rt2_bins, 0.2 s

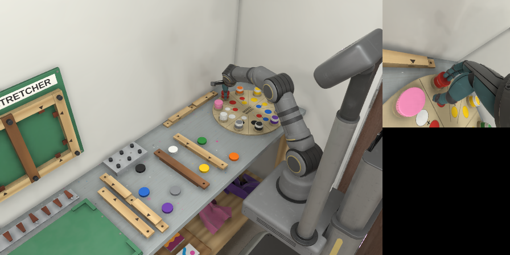R 589 -234 51, 3 -2 -100, 64 -77 4, 47, tips 13 9 105, 18 69 105, 3 69 105. Base. Camera -224 878 1019, 52 -55 -65, -74 -68 -1

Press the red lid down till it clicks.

0 125 140 145 129 128 132 99 128 128 128 128 129 128 128 128 128 128 128 128
